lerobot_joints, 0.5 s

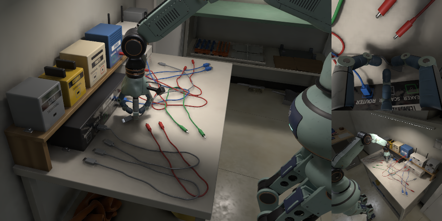R joints -13 58 68 -2 49 -37, 607 141 20, 0 0 -100, 63 78 0, 22, tips 0 -19 133, 16 9 133, -17 10 133. Torso joints 307. Base. Camera 324 915 565, 19 -82 -54, -97 -25 4
{"j1.pos": -12.8, "j2.pos": 57.8, "j3.pos": 68.1, "j4.pos": -1.8, "j5.pos": 48.6, "j6.pos": -36.9, "grip.pos": 16, "thumb_x.pos": 0.0, "thumb_y.pos": -19.4, "thumb_z.pos": 132.7, "index_x.pos": 16.1, "index_y.pos": 9.2, "index_z.pos": 133.1, "middle_x.pos": -17.0, "middle_y.pos": 9.6, "middle_z.pos": 133.1, "t1.pos": 306.9, "forward.pos": 0.0, "left.pos": 0.0, "turn_left.pos": 0.0}

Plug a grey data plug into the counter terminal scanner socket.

{"j1.pos": -14.9, "j2.pos": 58.5, "j3.pos": 67.2, "j4.pos": -2.1, "j5.pos": 48.9, "j6.pos": -34.7, "grip.pos": 16, "thumb_x.pos": 0.0, "thumb_y.pos": -19.4, "thumb_z.pos": 132.8, "index_x.pos": 15.9, "index_y.pos": 8.9, "index_z.pos": 133.2, "middle_x.pos": -17.2, "middle_y.pos": 9.6, "middle_z.pos": 133.2, "t1.pos": 307.0, "forward.pos": 0.0, "left.pos": 0.0, "turn_left.pos": 0.0}
